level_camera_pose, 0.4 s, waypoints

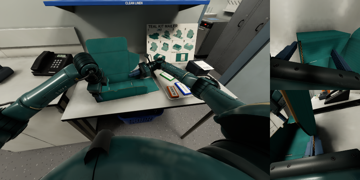R -29 361 492, -94 24 -25, -25 0 97, 3. L -183 353 346, -9 93 36, 0 -36 93, 100. Base. Head -17 46. Camera 415, 0 72 69, 100 0 0
R493590373406524475475500597003 L454588336491593536500464593100 B500500500 E500500

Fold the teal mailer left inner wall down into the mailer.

R492590373406524475474501597003 L451592333492594533538473588100 E501499
